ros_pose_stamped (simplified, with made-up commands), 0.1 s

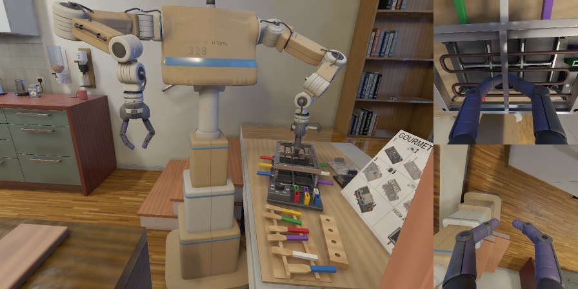R 330 -294 228, 0 0 -100, 7 -100 0, 23, tips 0 -20 146, 0 20 146. L 248 354 128, -2 1 -100, 90 -44 -2, 3, tips 0 10 145, 0 -10 146. Base. Camera 1102 -177 515, -92 19 -35, 19 98 3
right_pose: {position: {x: 0.3296, y: -0.2942, z: 0.2281}, orientation: {x: 0.999, y: 0.035, z: 0.000, w: 0.001}}
right_gripper: {position: 0.0231}
right_thumb: {thumb_x: 0.0000, thumb_y: -0.0201, thumb_z: 0.1459}
right_index: {index_x: 0.0000, index_y: 0.0197, index_z: 0.1463}
left_pose: {position: {x: 0.2485, y: 0.3537, z: 0.1281}, orientation: {x: -0.850, y: -0.527, z: 0.005, w: 0.009}}
left_gripper: {position: 0.0032}
left_thumb: {thumb_x: 0.0000, thumb_y: 0.0096, thumb_z: 0.1450}
left_index: {index_x: 0.0000, index_y: -0.0102, index_z: 0.1460}
base: {forward: 0.0000, left: 0.0000, turn_left: 0.000}

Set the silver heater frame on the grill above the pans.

right_pose: {position: {x: 0.3294, y: -0.2943, z: 0.2280}, orientation: {x: 0.999, y: 0.035, z: 0.000, w: 0.001}}
right_thumb: {thumb_x: 0.0000, thumb_y: -0.0193, thumb_z: 0.1452}
right_index: {index_x: 0.0000, index_y: 0.0196, index_z: 0.1458}
left_pose: {position: {x: 0.2489, y: 0.3528, z: 0.1253}, orientation: {x: -0.850, y: -0.527, z: 0.009, w: 0.016}}
left_gripper: {position: 0.0000}
left_thumb: {thumb_x: 0.0000, thumb_y: -0.0121, thumb_z: 0.1329}
left_index: {index_x: 0.0000, index_y: 0.0224, index_z: 0.1256}
base: {forward: -0.0001, left: 0.0000, turn_left: 0.000}
